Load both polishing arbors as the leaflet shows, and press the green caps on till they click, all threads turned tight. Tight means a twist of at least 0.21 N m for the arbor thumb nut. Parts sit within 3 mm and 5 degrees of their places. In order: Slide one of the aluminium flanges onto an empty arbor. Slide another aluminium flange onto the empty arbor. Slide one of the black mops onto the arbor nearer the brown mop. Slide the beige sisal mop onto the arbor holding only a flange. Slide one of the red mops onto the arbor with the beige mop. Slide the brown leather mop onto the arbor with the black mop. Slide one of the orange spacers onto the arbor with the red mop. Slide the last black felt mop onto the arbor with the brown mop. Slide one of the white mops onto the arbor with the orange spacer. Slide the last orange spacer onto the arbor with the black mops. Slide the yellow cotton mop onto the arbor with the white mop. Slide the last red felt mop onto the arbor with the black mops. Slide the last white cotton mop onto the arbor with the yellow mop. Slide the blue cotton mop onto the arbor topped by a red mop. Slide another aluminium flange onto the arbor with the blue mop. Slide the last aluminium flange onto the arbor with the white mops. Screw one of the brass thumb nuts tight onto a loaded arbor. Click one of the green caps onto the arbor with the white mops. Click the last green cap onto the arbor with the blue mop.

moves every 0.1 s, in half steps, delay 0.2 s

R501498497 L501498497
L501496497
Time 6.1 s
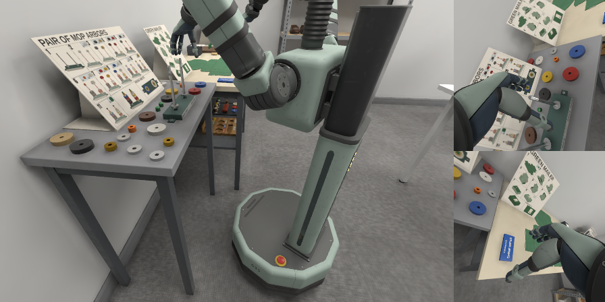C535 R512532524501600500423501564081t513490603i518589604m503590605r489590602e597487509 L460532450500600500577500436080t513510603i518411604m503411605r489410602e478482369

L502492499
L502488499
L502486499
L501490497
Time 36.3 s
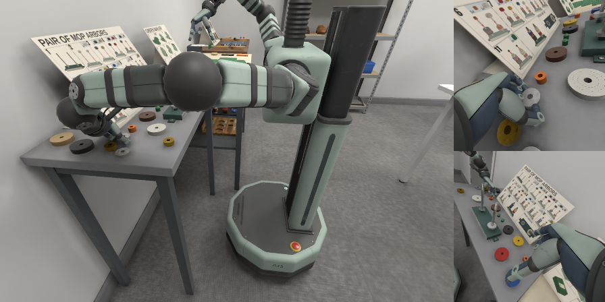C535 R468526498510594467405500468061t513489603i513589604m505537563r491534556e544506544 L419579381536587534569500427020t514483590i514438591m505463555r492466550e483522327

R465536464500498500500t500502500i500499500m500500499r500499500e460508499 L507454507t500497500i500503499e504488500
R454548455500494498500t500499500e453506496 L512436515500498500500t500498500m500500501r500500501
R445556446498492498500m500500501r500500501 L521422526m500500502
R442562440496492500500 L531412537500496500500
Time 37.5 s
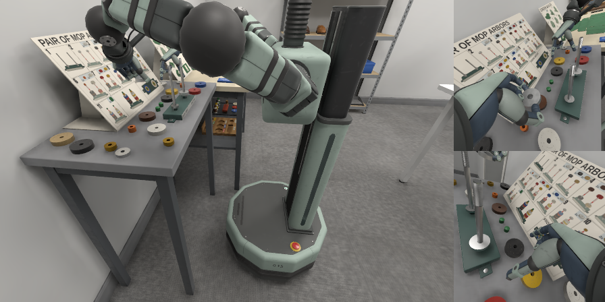C535 R438561467519592466411501454056t513493604i513586604m505537562r491534556e512509533 L436540403534586537573500432019t514483590i514438591m505463556r491465550e492508326

R489536477 L557472568
R497520488500500500500 L547492555t501496499e489498511
R502508496 L530504535502500500500
L514508516t501497500
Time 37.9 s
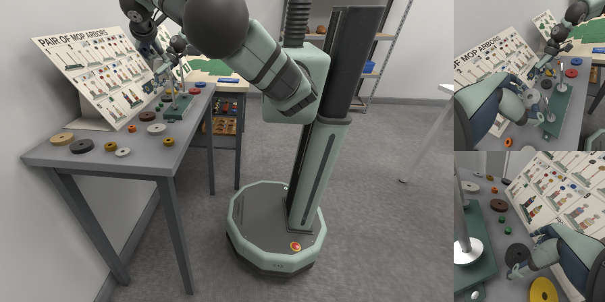C535 R433571460519592466412501453056t513493604i513586604m505537562r491534556e503512528 L448532418533587537575500433020t513483590i514438591m505462554r491464548e493502329

L505506505i500503499m500501501r500501501
L504502502m500501502r500501502
hold
Lt500497499m500500502
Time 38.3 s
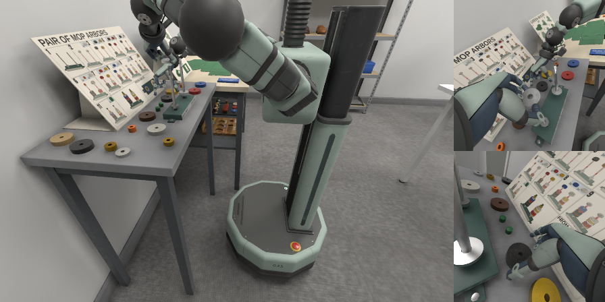C535 R433572460519592466412501453056t513493604i513586604m505537562r491534556e502513528 L451533422534586538575500434020t514483591i514438591m505463555r491465549e492503330

hold
hold
hold
R502500500
hold
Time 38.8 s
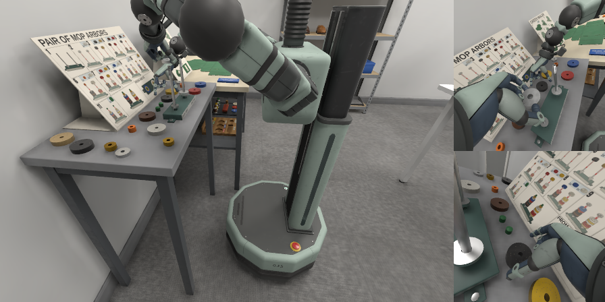C535 R433572460519592466412501453056t513493604i513586604m505537562r491534556e503513528 L451534422534586538575500433020t514483590i514438591m505463557r491465550e491503330

R502500502
R502500502
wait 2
L502506500
L502512500
L502516500
